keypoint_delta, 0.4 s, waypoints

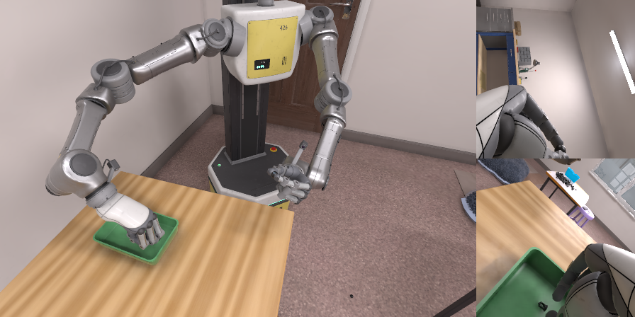R -235 548 335, -1 99 -10, 95 -2 -31, 5, tips 17 35 122, 19 66 124, 7 47 80, -11 43 71. L 80 369 380, -70 -62 -36, -46 0 89, 0, tips 17 -39 134, 18 -62 135, 7 -49 68, -11 -47 60. Camera 1273, 0 64 76, 100 1 0

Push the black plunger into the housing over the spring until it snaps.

R505517499496501499505500497t500501500i500500500m500500499r500500500 L500500500t500466484i507535480m500500500r500501500
